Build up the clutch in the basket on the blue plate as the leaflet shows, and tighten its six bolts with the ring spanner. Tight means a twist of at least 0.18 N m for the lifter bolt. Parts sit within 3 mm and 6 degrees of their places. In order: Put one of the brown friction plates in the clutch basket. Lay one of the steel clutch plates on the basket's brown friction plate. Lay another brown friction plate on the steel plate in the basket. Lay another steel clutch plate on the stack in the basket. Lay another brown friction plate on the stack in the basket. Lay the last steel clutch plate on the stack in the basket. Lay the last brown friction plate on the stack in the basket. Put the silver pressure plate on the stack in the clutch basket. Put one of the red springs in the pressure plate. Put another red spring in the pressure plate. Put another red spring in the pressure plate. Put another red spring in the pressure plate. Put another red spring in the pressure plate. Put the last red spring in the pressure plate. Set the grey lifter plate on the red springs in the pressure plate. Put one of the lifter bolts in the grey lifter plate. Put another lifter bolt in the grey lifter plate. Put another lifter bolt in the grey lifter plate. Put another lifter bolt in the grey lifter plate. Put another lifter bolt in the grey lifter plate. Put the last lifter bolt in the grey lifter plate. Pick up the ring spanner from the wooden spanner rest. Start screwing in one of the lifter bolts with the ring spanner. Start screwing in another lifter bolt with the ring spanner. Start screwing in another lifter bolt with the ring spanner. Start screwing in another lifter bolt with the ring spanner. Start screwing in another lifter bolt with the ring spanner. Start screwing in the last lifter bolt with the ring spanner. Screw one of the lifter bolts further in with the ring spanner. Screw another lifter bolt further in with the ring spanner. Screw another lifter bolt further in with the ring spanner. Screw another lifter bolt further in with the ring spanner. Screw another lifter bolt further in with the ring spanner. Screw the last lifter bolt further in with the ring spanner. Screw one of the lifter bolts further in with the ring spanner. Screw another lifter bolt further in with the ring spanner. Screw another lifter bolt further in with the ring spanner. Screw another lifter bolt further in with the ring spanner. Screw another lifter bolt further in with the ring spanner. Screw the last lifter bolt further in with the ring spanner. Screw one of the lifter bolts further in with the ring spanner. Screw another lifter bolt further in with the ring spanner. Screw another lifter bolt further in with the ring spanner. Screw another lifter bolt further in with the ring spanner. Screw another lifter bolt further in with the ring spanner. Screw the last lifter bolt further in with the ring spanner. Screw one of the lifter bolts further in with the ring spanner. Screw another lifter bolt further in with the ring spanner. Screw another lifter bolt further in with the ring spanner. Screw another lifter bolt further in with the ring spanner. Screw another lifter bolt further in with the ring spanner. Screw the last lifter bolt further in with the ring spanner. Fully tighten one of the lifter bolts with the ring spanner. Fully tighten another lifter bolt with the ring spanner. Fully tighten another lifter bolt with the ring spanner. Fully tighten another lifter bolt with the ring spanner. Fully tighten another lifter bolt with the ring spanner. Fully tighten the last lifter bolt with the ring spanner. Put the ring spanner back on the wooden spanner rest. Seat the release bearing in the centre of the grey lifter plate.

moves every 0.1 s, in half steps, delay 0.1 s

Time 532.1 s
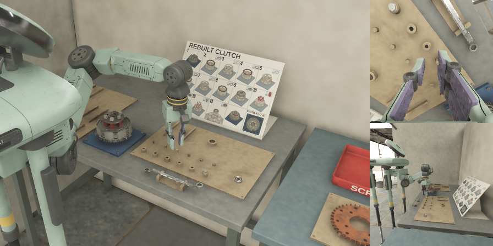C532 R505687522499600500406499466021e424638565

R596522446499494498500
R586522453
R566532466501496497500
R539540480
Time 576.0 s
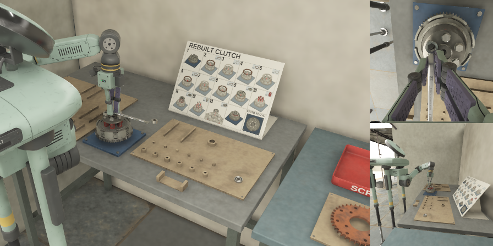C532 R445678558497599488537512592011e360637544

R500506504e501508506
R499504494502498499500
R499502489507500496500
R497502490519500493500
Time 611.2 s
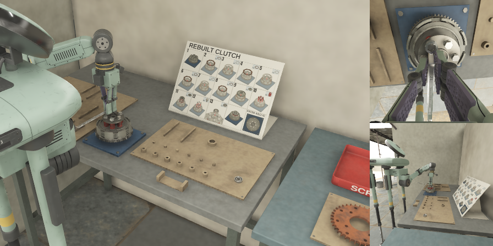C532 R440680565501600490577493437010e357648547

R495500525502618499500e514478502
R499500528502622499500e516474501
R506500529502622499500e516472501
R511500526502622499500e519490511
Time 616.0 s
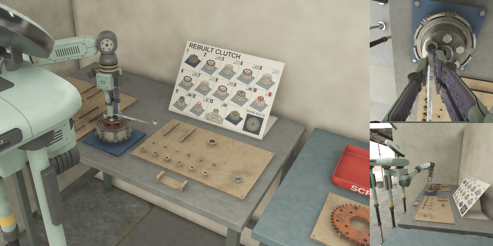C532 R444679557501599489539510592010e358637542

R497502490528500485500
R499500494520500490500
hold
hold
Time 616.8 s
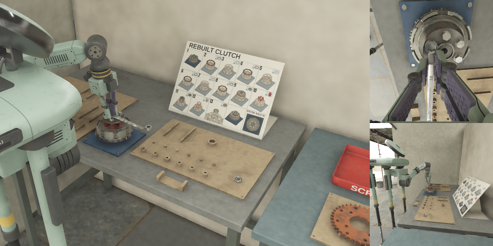C532 R443680555511599503559491580010e351642538

R476502492499620503500e499536516
R474502498501618502500e495504496
R475500504501616502500e496494493
R475500508501616502500e498484492
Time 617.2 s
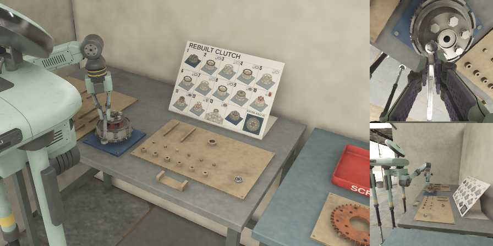C532 R438680553509599493599492510010e350651541

R478500514501618502500e502472490
R481500519503616501500e504478495
R485500523503618501500e508476498
R490500525502622499500e513476503
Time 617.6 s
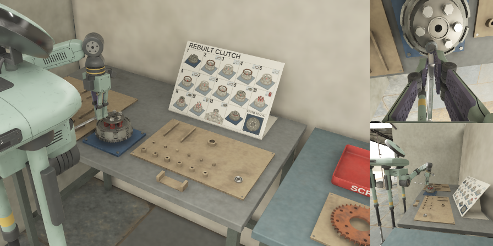C532 R434680555501599489573492432010e350648540

R496500527502622499500e516468501
R503500528504622498500e517480507
R509500527504626498500e520486512
R515500524501622497500e518484509
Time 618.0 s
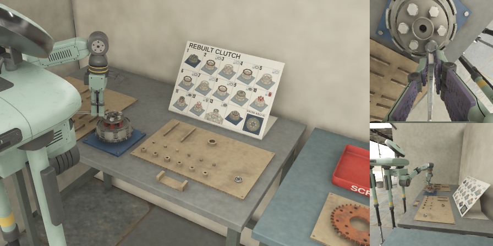C532 R432680560492599492495492400010e353643541

R520500521501624497500e516488510
R524500517501624497500e514500515
R526500511501624497500e513498511
R530500505499624498500e508496507
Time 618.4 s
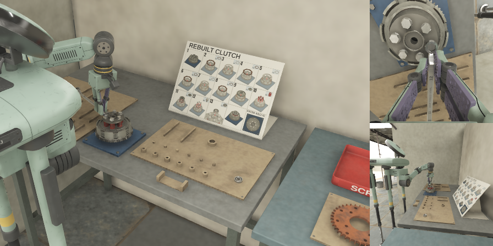C532 R435680564489599501421492440010e356642543

R530500498498626496500e505510511
R529500492498624496500e504510507
R527500486498622496500e499510503
R525500483497622499500e498514505
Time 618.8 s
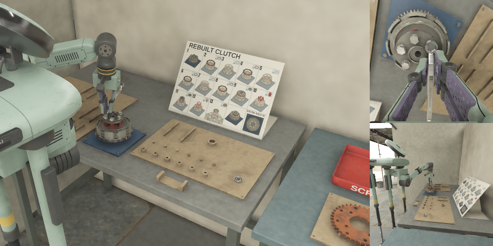C532 R440680565494599510403492523010e357642545

R519500484497608499500e500530513
R513498486497582499500e496512502
R507492492497546499500e495490491
R503484496499512498500e498478487
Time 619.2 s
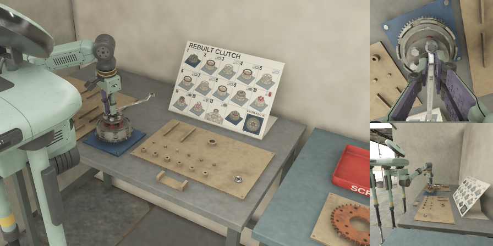C532 R443680562501599510439492579010e357646546

R501484502499482498500
R498492510500456500500
R495498516500426500500e510468488
R492500520500398500500e513480498
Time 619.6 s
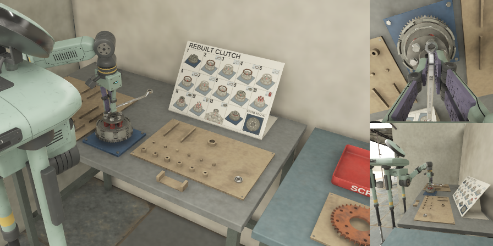C532 R443678563499600510426493567010e357640544

R489500517502384499500e513488504
R489500513502380499500e510494506
R488498506502380499500e506496504
R487500500500380500500e505504506
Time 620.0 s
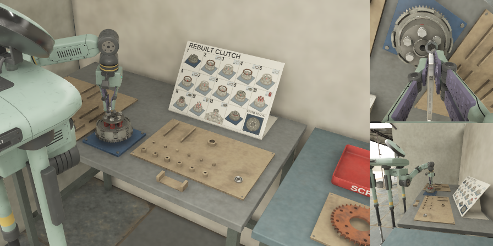C532 R441678567492599507401493491010e359637544

R487500497500378500500e501500502
R489500492500376500500e499500498
R494498488500378500500e496502497
R499498485500376500500e495502496
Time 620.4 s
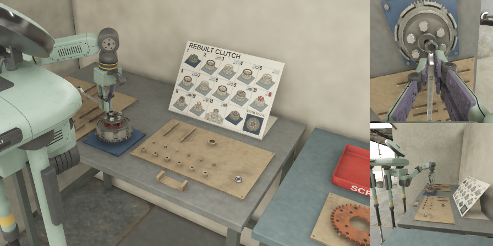C532 R439678566490600498442493419010e360637544

R504498482500378500500e495504498
R508500480501378502500e493500495
R515500481500380500500e494504496
R519500484500380500500e496504497
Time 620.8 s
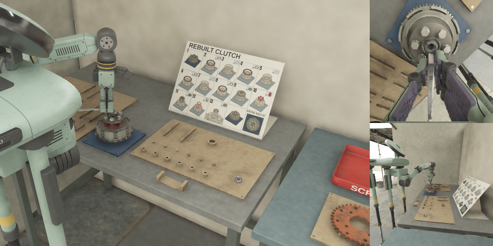C532 R440678562495600492524493403010e358638543

R524500485500382500500e497504499
R526500489500384500500e501502502
R532498492500382500500e503502505
R534498496498384501500e507496505
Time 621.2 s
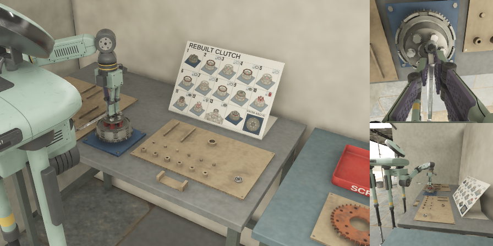C532 R445678559503600491589493454010e357638543

R535500502499386503500e516498514
R536500509497384508500e529492521
R537500515495382512500e542494533
R532500519491380514500e542486525
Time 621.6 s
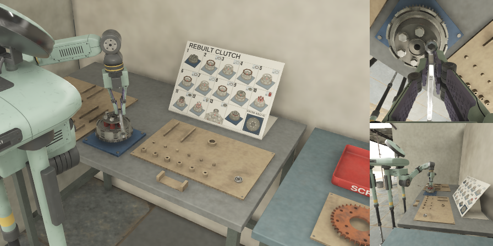C532 R452678560506600494594496534010e361637545

R524500521491388514500e536492522
R515500520489406513500e527488513
R508504516488436508500
R504506507493468504500
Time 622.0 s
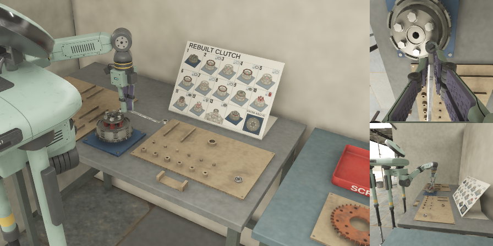C532 R457678564501599490548508587010e369635550

R500506500
R496502493503500496500
R495502491508500494500e480512492
R495502491521500489500e466520486
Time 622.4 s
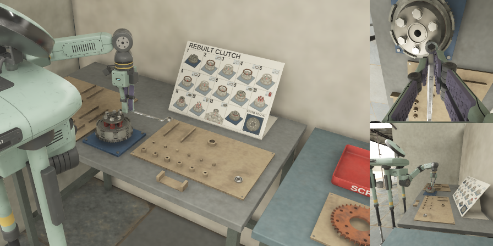C532 R456679564502599490541508591010e369634549

R498502492527500486500e462516479
R499500494517500489500e474508484
hold
hold
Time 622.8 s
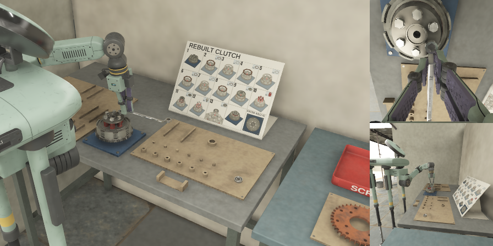C532 R456680563510599505541492591010e363636546

hold
R495500496499524498500
R488502490499554498500
R483502489499586498500
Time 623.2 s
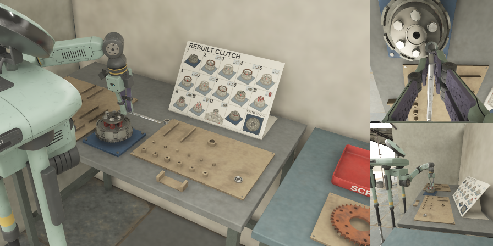C532 R455680562510599503551492586010e362637546

R478502489498608501500e500574534
R474500493499618503500e502556526
R474500498499616503500e500522509
R475500504501618502500e499498498
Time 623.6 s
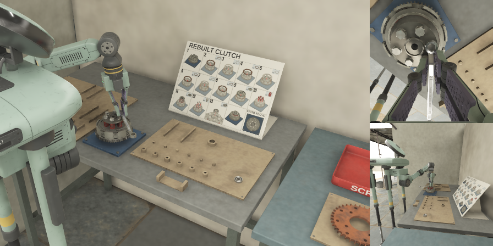C532 R451680560510599494598492518010e361651552

R475500508501620502500e500478491
R479500515501616502500e504476494
R481500519503616501500e508480498
R487500523503618501500e512480501
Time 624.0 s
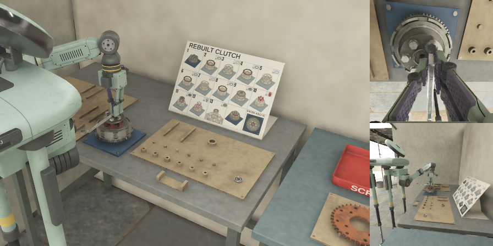C532 R446680561502599489579492439010e361648551

R490500525502622499500e516474501
R497500529502624499500e518470500
R503500528502624499500e519482506
R509500527504624498500e522484509
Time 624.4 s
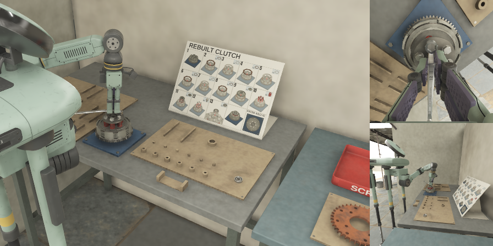C532 R444680565493599490515491402010e363644551

R515500524502624499500e519482506
R520500521501624497500e519486506
R524500517501624497500e519498511
R528500510499626498500e514498509
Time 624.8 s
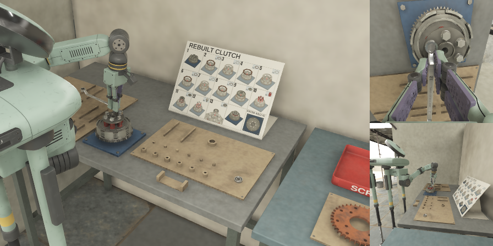C532 R446680570488599499434492425010e367641552

R530500505499626498500e512506510
R529500499499622498500e505502504
R529500492498626496500e502516508
R527500486499622498500e496510502
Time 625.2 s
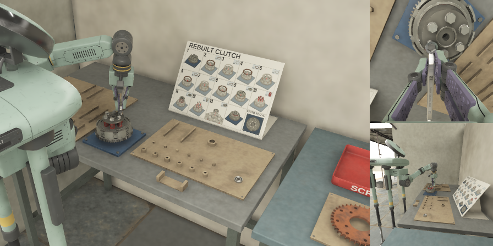C532 R451680572492599509400491503010e369642554

R524500481497626499500e497524508
R518500482497608499500e493510499
R513500486496582500500e496506500
R507494492497546499500e499498498
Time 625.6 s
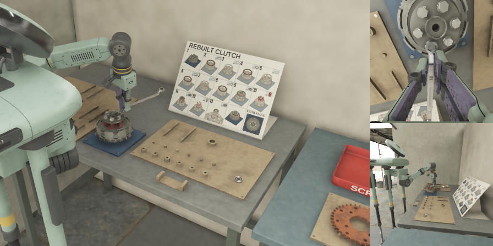C532 R455680570501599512434492574010e369645555

R503486496498512501500
R498484501499480498500
R496492505500456500500
R488498508500426500500
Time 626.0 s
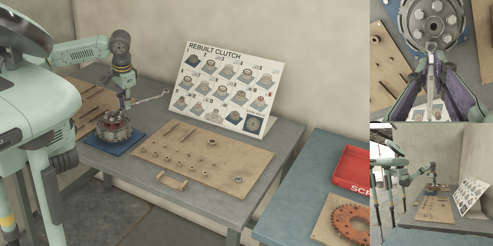C532 R456678569501599511436492577010e368643554

R484500508500400500500e501462479
R478498505502384499500e499462476
R476498501501380497500e497480486
R475498495499380498500e496498497
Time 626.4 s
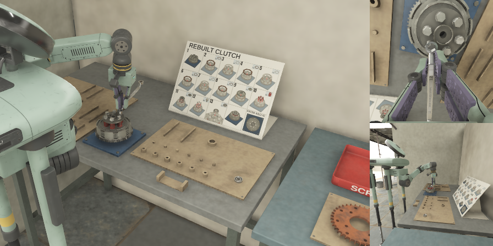C532 R451678570493599508400492505010e368635549

R477500490500380500500e496504500
R477500485501382502500e493502495
R479500481500382500500e488508495
R481500476500380500500e486508494
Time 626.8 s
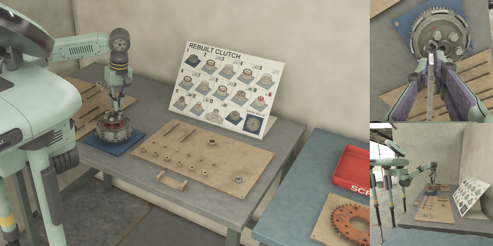C532 R447678568489599501423492436010e367635549

R486500473500378500500e483502489
R493498470500380500500e483504489
R497498468500380500500e482510491
R502500470500380500500e482510491
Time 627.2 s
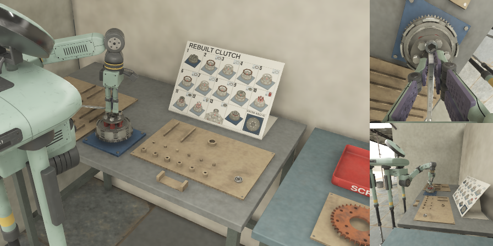C532 R445678561494599492509493401010e362637546

R507500470498378501500e483500484
R510500472498382501500e486500487
R514498475498384501500e487506493
R519498479500384500500e492508497
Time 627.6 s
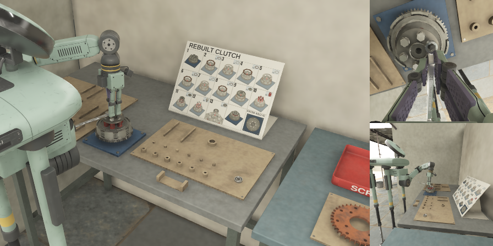C532 R446678556501599489574492433010e360637544

R523500484500384500500e496502497
R526500489499384503500e506490499
R527500495497384508500e522488511
R528500501496384513500e535492525
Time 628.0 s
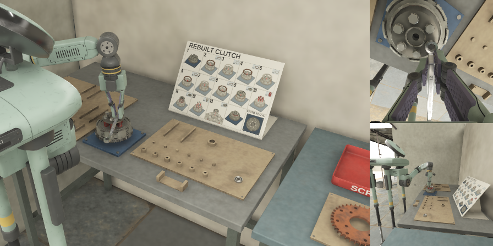C532 R451678553507600493599493508010e359637543

R527500513492380515500e542498533
R523500518489390514500e535488520
R516502519486412512500e529500521
R509504513488442508500e517506516
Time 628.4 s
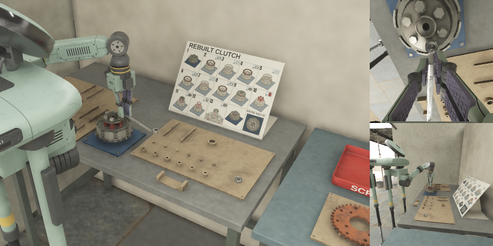C532 R456679556502600491564505577010e366635548

R504506507495472503500e507508510
R500504500
R496502493504500498500
R494502492510500493500
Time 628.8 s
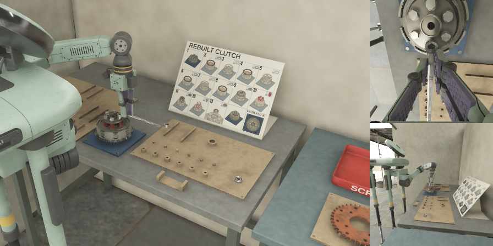C532 R457680557502599488548509587010e368636550

R495504491522500486500
R496502493525500483500
hold
R499498498503500496500
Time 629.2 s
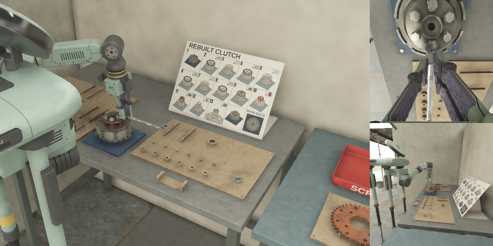C532 R456680555511599504548492587010e361637545

hold
hold
R495500496499524498500
R489502492499552498500
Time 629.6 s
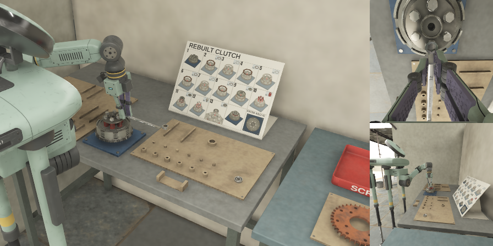C532 R455680555511599503553492584010e361638546

R481502489499584498500e495568530
R477502490500608500500e504580538
R473502496499618503500e503550523
R473502500499620503500e500512504
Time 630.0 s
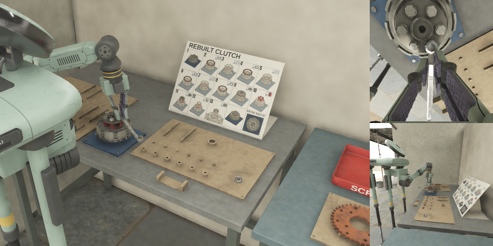C532 R452680553512599496591491539010e360649550

R474500507501616502500e499496498
R477500512503616501500e500486496
R480500517503616501500e503474492
R483500520503618501500e508470494
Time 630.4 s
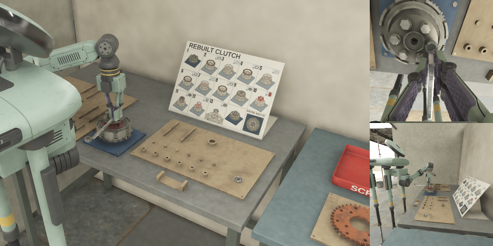C532 R447680554504599489590491458010e360651551

R488500524502616499500e511468495
R493500526502620499500e515470499
R500500527504620498500e519474502
R506500529504624498500e521478505
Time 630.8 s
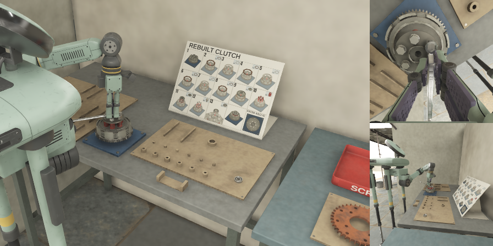C532 R444680558494599489528491405010e362645550

R511500526502624499500e522484509
R516500523501624497500e520484508
R521500519501624497500e517488507
R525500514501624497500e516496510
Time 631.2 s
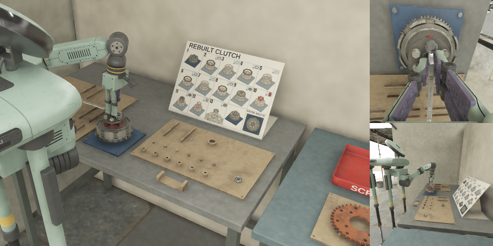C532 R446681563488599497445491417010e366642552

R529500508501624497500e512494505
R530500502498624496500e508504507
R529500496498624496500e503508505
R529500490498626496500e500512504
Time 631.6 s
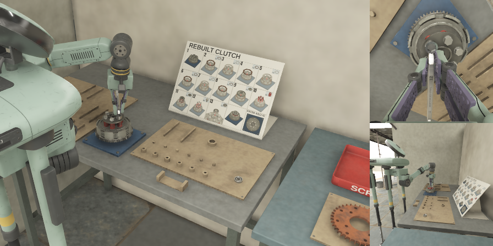C532 R450681565490599508401491490010e368641553

R526500485499624498500e496518506
R521500480499622498500e494514501
R515500481497604499500e492516502
R512498485497582499500e497524508
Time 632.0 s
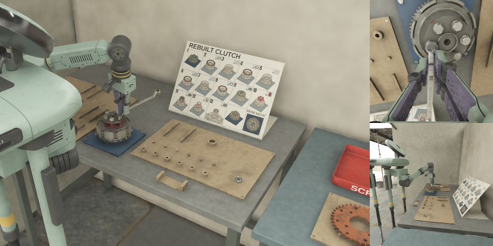C532 R455681563500599513428491569010e368644554

R506492490497546499500
R503484496497514499500
R497484504499480498500
R491492509500456500500
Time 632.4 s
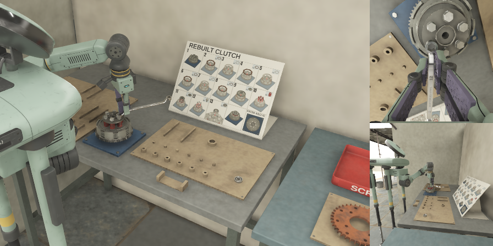C532 R456679561503599511449492586010e368647555

R483498515500428500500
R476498519500404500500
R472498519502390499500e491454469
R466500517502382499500e491474478
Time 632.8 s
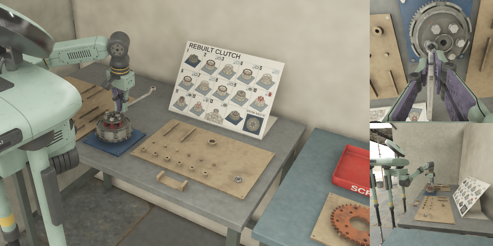C532 R452678565496599511411492546010e367639551

R467500510500384500500e492492488
R465500507500384500500e489502492
R466498499500382500500e486500491
R466500495500382500500e482506491
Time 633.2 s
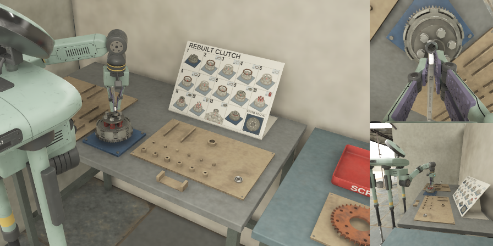C532 R445678567490599505407492465010e365636548

R471500492502384499500e482504487
R474500489500382500500e481506485
R478498484500382500500e480504483
R482498482500382500500e478506484
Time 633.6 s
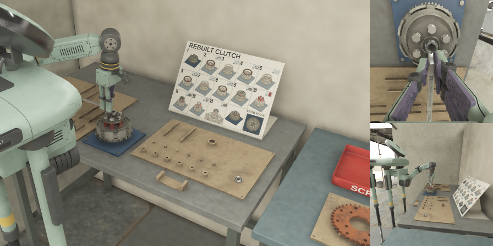C532 R439678565490599495463492407010e361637545

R488500481501384502500e477504482
R493500481500384500500e477502478
R498500483500384500500e481504481
R502498486498380501500e480500479
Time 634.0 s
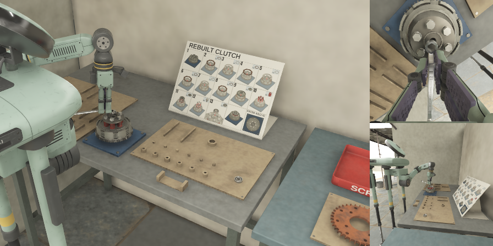C532 R437678561497599490544492410010e356638541

R506498490498382501500e484498481
R508500494500384500500e486502485
R512500496500386500500e488506490
R513500500497382499500e492500488
